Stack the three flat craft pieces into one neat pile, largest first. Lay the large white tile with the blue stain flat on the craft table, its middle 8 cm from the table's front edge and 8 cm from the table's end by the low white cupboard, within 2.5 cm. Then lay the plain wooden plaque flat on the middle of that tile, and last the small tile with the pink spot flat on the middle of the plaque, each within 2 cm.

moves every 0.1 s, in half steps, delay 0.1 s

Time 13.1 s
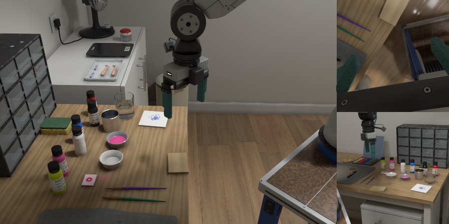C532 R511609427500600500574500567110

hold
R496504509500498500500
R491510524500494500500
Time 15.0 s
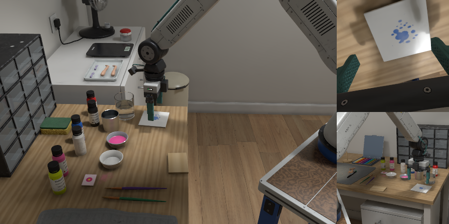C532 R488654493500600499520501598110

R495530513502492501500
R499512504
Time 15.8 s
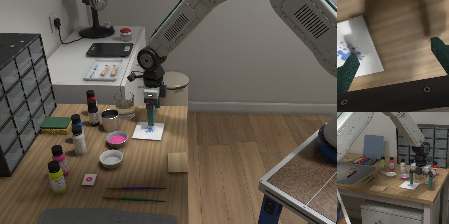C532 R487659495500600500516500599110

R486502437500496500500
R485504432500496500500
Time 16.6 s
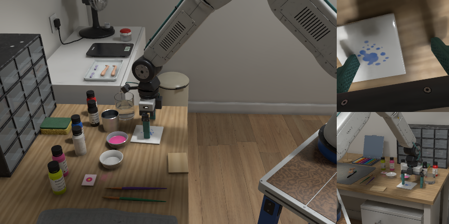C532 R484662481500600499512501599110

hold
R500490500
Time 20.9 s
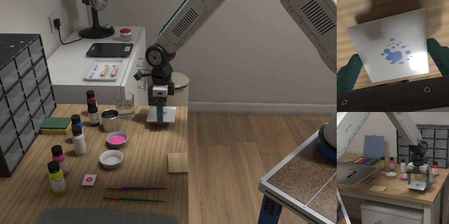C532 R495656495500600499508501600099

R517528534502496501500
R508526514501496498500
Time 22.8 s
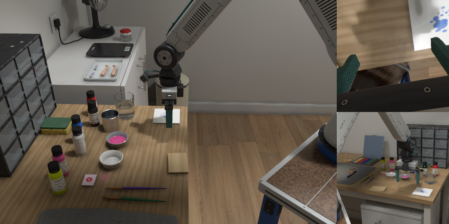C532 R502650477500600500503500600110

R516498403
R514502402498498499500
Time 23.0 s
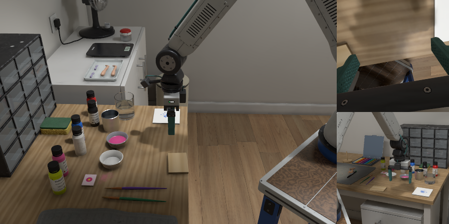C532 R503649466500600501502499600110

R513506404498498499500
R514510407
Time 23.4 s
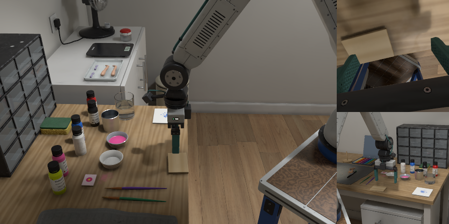C532 R506652442500600501500499600110

R508534445
R504532474
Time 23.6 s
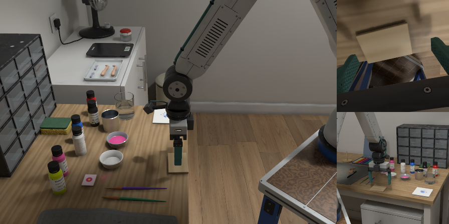C532 R507656436500600501499499600110

R501518492497500501500
R501506498
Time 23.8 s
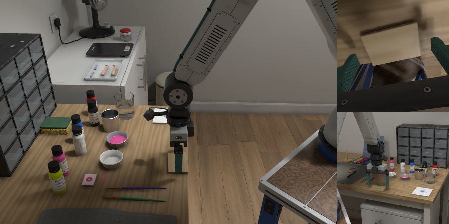C532 R507658434500600500499500600110

hold
hold
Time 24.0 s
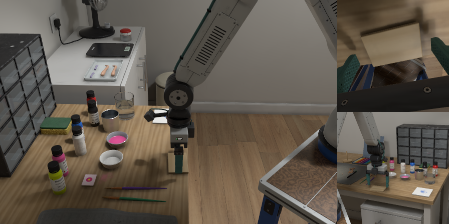C532 R507658434500600500499500600110

R500514500500498500500
R501526503
R501524503
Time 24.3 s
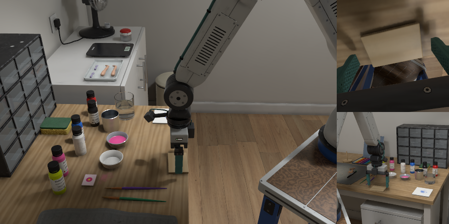C532 R507661434500600500498500600110

R500516500
hold
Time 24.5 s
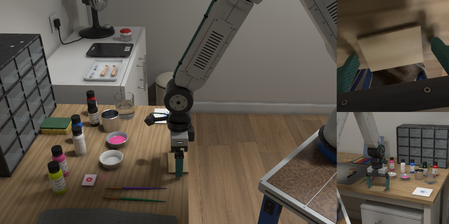C532 R507662435500600500498500600110

hold
R500500500
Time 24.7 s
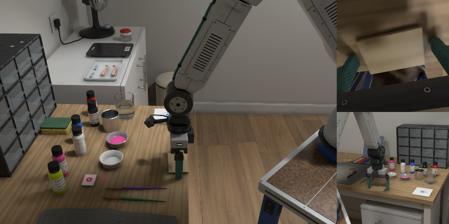C532 R507663435500600500498500600110

hold
R500500500500500500470
hold
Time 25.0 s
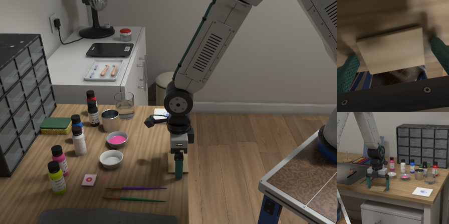C532 R507664435500600500498500600110

hold
hold
hold
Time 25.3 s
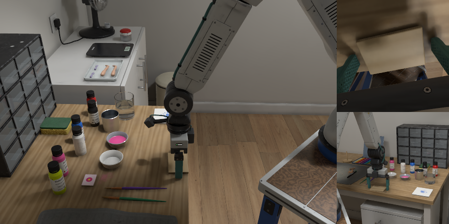C532 R507664435500600500498500600093

hold
hold
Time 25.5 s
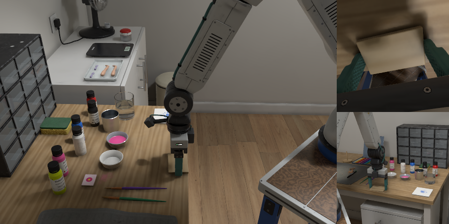C532 R507664435500600500498500600089

hold
R500486500
R501472503
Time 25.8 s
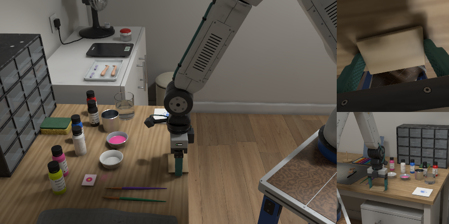C532 R507663435500600500498500600089

R499462508
R498462512
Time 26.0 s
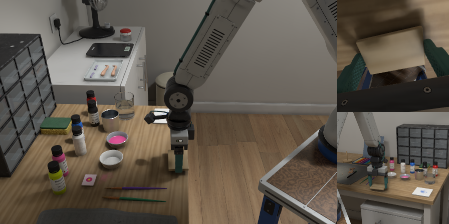C532 R507658435500600500498500600089

R499474508
hold
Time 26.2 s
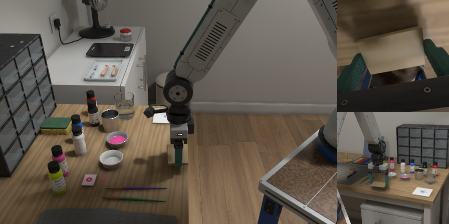C532 R507655436500600500498500600089

hold
hold
R497498520
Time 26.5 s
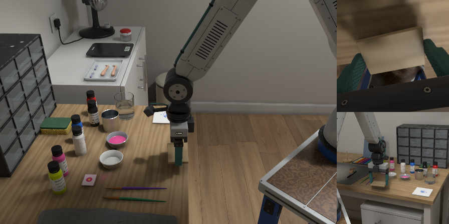C532 R507655437500600500498500600089

R494496543
R491496569500502500500
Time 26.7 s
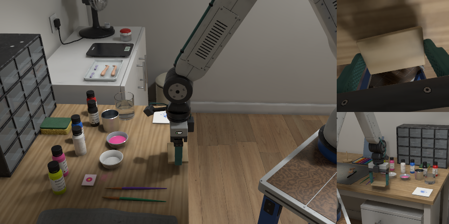C532 R507655438500600500498500600089

R486494591500504500500
R486496604
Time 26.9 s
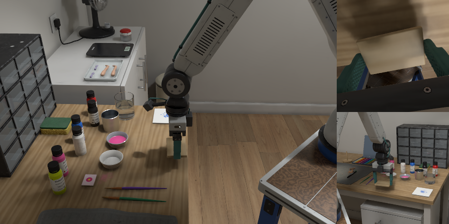C532 R506654445500600500499500600089

R485496606502502501500
R484498608502504501500
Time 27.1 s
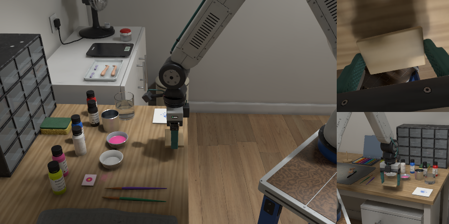C532 R504654460500600499500501600089

R484500608
R484504608501504498500
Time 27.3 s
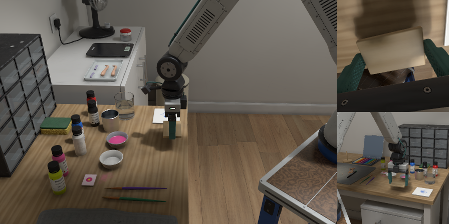C532 R503654472500600499502501600089

R485506606
R485512599502504501500
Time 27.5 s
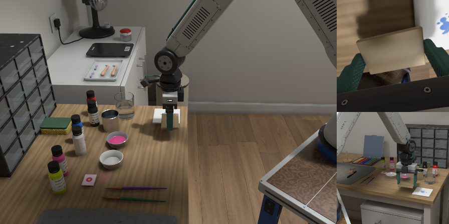C532 R501654481500600499503501600089

R485520589
R490526560502502501500
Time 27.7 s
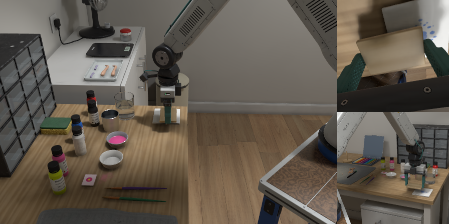C532 R500655492500600500504500600089

R497528531
R498522510500502500500
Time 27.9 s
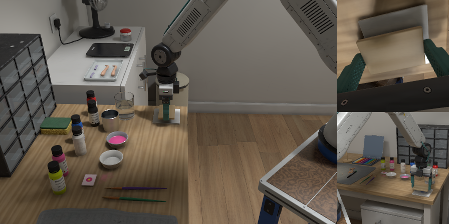C532 R499659501500600500505500600089

R499516502500502500516
hold
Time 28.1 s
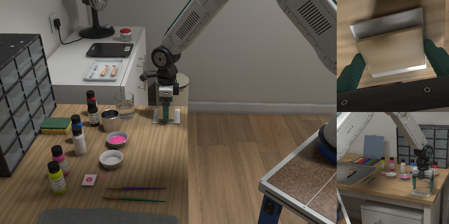C532 R499662501500600500506500600089

R500502500
hold
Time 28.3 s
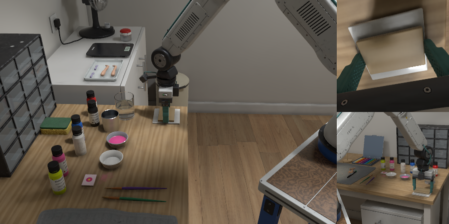C532 R499662501500600500506500600089

hold
hold
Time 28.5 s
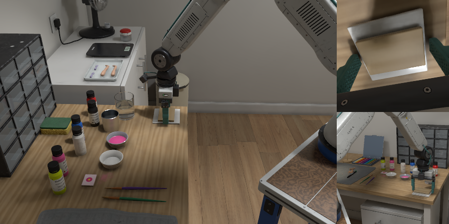C532 R499662501500600500506500600105

R500486500
R499470497
R492458486
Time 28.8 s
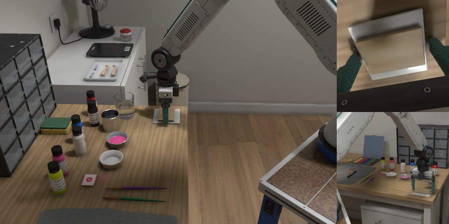C532 R499661501500600500506500600105

R482454469500500500462
R465456446
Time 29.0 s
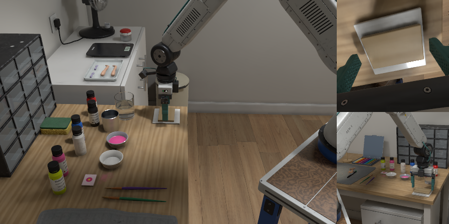C532 R497655499500600500506500600105

R450466423
R442474411
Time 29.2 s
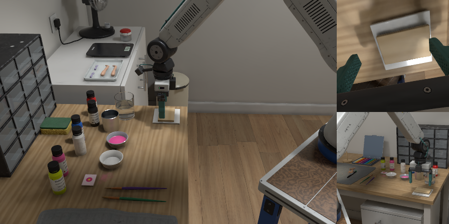C532 R493651492500600500506500600100

R443482408
R443488409
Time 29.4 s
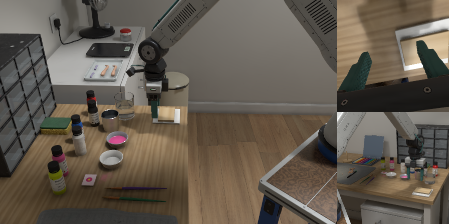C532 R487648485500600501506499600067

R441492409
R441494409
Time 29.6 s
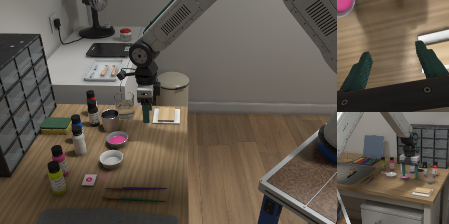C532 R479647472500600501506499600067

R441496407
R441500407
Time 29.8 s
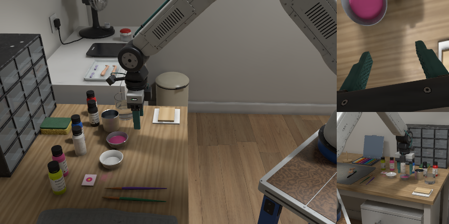C532 R474646465500600501506499600067

R441502407
R443504409
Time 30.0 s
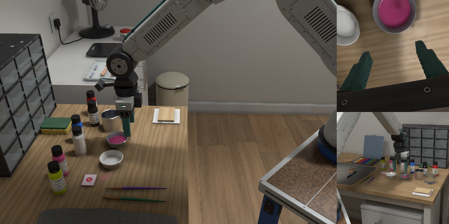C532 R467646454500600501506499600067

R443506409
R441510409
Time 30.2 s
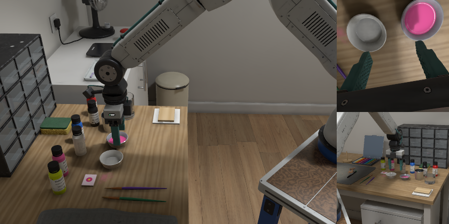C532 R461647444500600501506499600067

R443516409
R445526415
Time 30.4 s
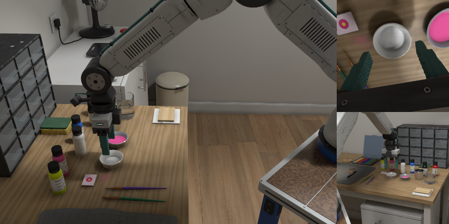C532 R454648434500600501506499600067

R451536421
R467542447
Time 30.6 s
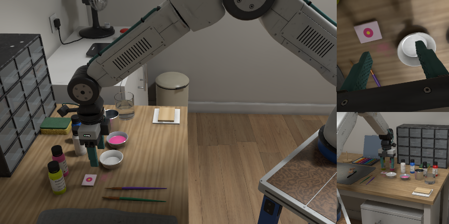C532 R448650424500600501506499600067

R482540474
R493524491
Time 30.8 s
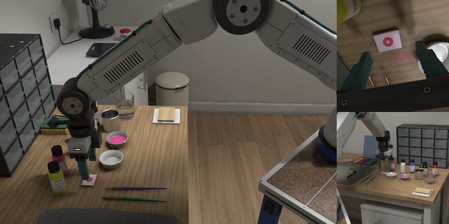C532 R444655418500600501506499600067

hold
hold
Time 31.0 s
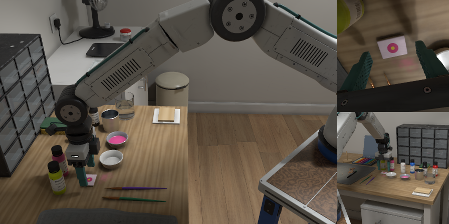C532 R443658417500600500506500600067

R501500503500498500500
hold
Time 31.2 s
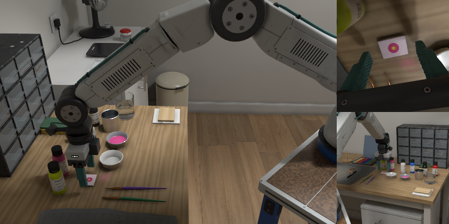C532 R443658417500600500505500600067

R500500500
R500502500
R503514499
